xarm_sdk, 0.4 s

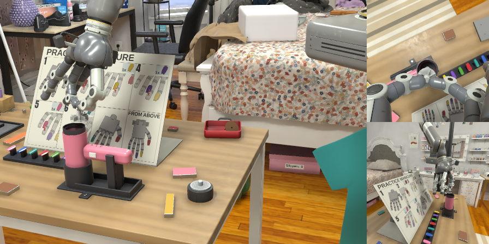R 419 610 194, -6 38 -92, 99 15 0, 4, tips 0 -16 158, 30 108 169, 0 11 160, -30 106 170. Base. Camera -633 968 558, 80 -49 -35, -53 -85 -2
arm.set_servo_cartesian([418.8, 609.5, 193.6, -179.9, -22.4, 98.5])
arm.set_gripper_position(25)
arm.move_thumb(0.0, -16.3, 158.3)
arm.move_index(30.3, 108.4, 169.0)
arm.move_middle(0.0, 11.4, 160.1)
arm.move_ring(-30.3, 106.5, 170.2)
base.move(0.0, 0.0, 0.0)

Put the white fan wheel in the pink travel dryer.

arm.set_servo_cartesian([417.6, 625.8, 182.4, -180.0, -22.4, 98.5])
arm.set_gripper_position(0)
arm.move_thumb(0.0, -13.7, 156.7)
arm.move_index(30.3, 107.6, 169.4)
arm.move_middle(0.0, 7.0, 157.6)
arm.move_ring(-30.3, 106.3, 170.4)
